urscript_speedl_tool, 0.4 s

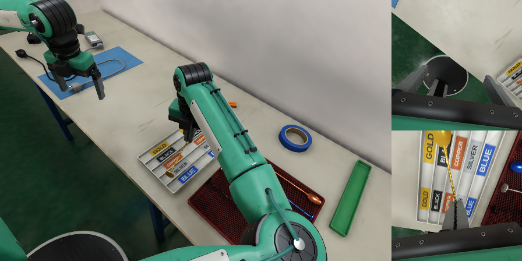R 15 513 423, 0 100 -1, 94 -1 -35, 2. L -305 432 516, -1 100 0, 97 1 -22, 110. Camera 614, 5 75 66, 100 -7 0

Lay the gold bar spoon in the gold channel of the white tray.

speedl(in_tool([0.090, -0.117, 0.029, -0.01, 0.00, 0.67]), a=5) # right
rq_move(255) # right
speedl(in_tool([0.000, -0.001, 0.000, 0.00, 0.00, 0.00]), a=5) # left
rq_move(0) # left
